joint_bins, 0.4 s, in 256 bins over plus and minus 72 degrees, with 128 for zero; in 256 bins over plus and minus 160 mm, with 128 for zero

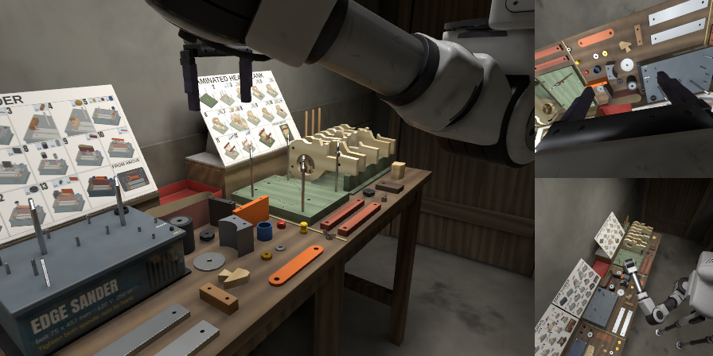R joints -70 111 70 110 63 101 134, 650 73 1168, 0 0 -100, 0 100 0, 110. Torso joints 687. Base. Camera 146 503 1248, 64 -69 -33, -74 -67 -2

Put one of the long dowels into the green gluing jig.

128 128 128 128 128 128 128 255 128 136 103 128
